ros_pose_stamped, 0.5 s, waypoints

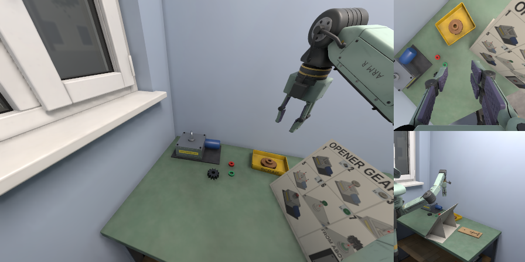R 717 -141 334, 17 3 -99, -60 -79 -13, 43. Base. Camera 242 27 537, 82 26 -51, 30 -95 0
pose: {position: {x: 0.7172, y: -0.1412, z: 0.3341}, orientation: {x: -0.942, y: 0.324, z: -0.076, w: 0.041}}
gripper: {position: 0.0431}
base: {forward: 0.0000, left: 0.0000, turn_left: 0.000}

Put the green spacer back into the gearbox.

pose: {position: {x: 0.7170, y: -0.1409, z: 0.3340}, orientation: {x: -0.942, y: 0.324, z: -0.076, w: 0.041}}
base: {forward: 0.0196, left: 0.0604, turn_left: 0.000}
